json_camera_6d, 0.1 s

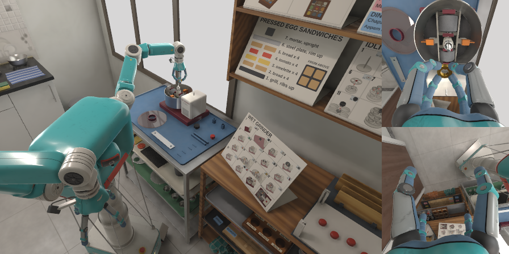R -260 259 698, 0 78 63, 26 -60 75, 126, tips 0 -73 123, 72 0 123, 0 72 123, -72 0 123. L -74 -323 1651, 1 79 61, 4 -61 79, 23, tips 0 17 123, 19 0 122, 0 -20 123, -18 0 123. Base. Camera 1035, 0 -78 -63
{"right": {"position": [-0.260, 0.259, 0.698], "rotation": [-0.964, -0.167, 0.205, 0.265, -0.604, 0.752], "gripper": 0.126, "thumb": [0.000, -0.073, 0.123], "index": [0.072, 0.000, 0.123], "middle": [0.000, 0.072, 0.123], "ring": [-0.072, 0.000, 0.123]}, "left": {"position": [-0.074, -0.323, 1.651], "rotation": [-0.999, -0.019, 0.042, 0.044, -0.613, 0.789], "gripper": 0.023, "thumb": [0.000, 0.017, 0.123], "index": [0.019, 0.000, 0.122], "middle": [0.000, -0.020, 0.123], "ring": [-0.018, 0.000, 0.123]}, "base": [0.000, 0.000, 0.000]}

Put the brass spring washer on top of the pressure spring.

{"right": {"position": [-0.260, 0.259, 0.699], "rotation": [-0.964, -0.168, 0.205, 0.265, -0.604, 0.752], "gripper": 0.126, "thumb": [0.000, -0.073, 0.123], "index": [0.072, 0.000, 0.123], "middle": [0.000, 0.072, 0.123], "ring": [-0.072, 0.000, 0.123]}, "left": {"position": [-0.089, -0.325, 1.682], "rotation": [-0.999, -0.023, 0.046, 0.050, -0.620, 0.783], "gripper": 0.009, "thumb": [0.000, 0.007, 0.118], "index": [0.006, 0.000, 0.117], "middle": [0.000, -0.005, 0.116], "ring": [-0.004, 0.000, 0.116]}, "base": [0.000, 0.000, 0.000]}
